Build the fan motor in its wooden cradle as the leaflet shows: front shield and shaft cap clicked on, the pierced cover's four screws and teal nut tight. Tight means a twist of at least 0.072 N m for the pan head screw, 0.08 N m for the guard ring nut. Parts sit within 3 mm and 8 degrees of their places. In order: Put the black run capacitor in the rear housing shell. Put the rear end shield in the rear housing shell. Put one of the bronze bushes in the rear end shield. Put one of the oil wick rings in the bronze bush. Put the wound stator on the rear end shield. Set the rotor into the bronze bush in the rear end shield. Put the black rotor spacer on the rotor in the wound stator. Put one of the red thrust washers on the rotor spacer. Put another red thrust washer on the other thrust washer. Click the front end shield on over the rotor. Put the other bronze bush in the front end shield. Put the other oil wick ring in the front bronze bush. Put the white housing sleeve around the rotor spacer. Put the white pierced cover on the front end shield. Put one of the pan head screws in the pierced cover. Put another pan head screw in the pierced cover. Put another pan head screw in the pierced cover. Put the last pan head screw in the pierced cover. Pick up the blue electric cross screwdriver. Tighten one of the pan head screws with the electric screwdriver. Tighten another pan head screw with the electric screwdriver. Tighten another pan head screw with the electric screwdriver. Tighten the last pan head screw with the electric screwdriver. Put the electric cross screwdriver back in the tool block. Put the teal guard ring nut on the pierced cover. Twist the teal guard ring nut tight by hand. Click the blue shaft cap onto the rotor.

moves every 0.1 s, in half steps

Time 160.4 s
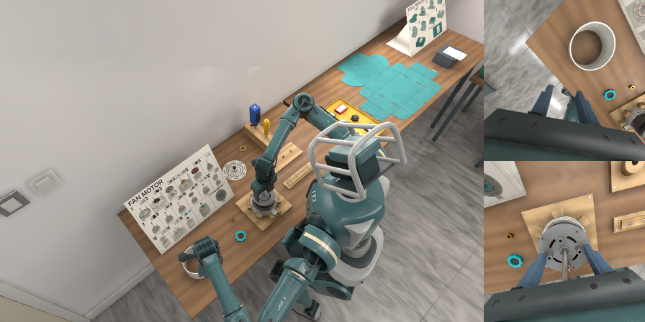C555 R508819425501600500575499566071e548743486 L458803341500600500521500598043e495764277

hold
R500498500
R500488500
R500478500
R500482500
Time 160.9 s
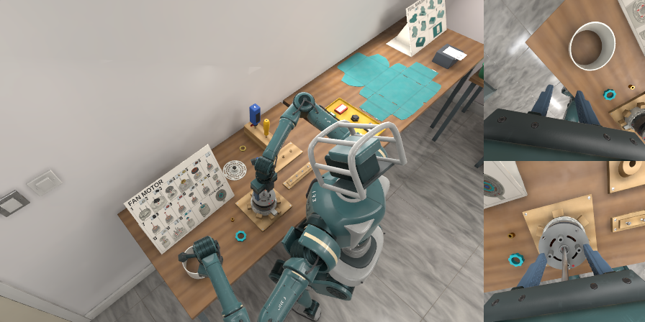C555 R508817425501600500575499566071e549742486 L458803341500600500521500598043e495764277

hold
hold
R500500500500500500474
hold
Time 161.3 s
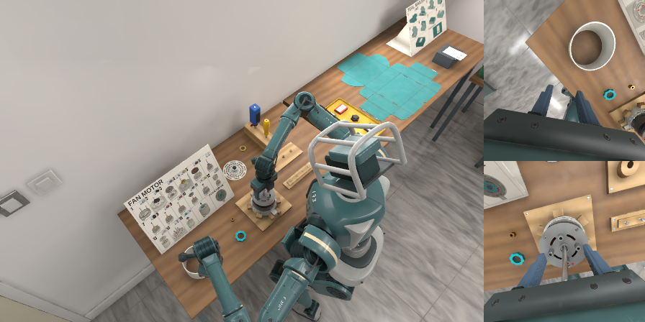C555 R508816425501600500575499566066e549741486 L458803341500600500521500598043e495764277

hold
hold
hold
hold
hold
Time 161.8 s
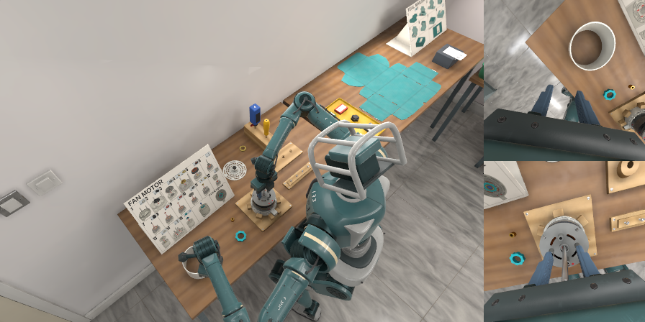C555 R508816425501600500575499566045e549741486 L458803341500600500521500598043e495764277

R500506500
R500510500
R500514500
R500516500
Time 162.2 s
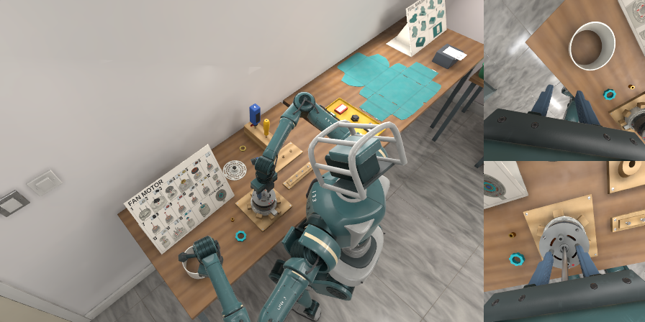C555 R508817425501600500575499566045e549742486 L458803341500600500521500598043e495763277

R500520500
R500526500
hold
hold
hold
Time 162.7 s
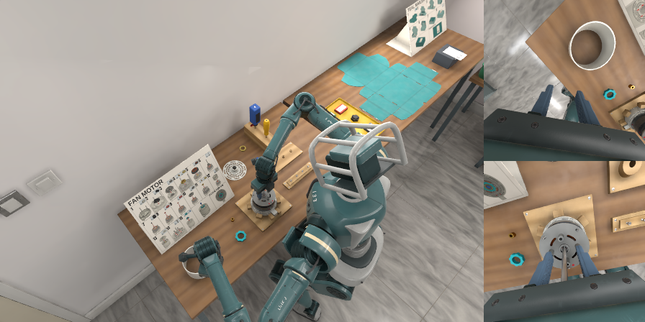C555 R508817425501600500575499566045e549742486 L459803341500600500521500598043e495763277

R500508500
R500492500
R500490500
hold
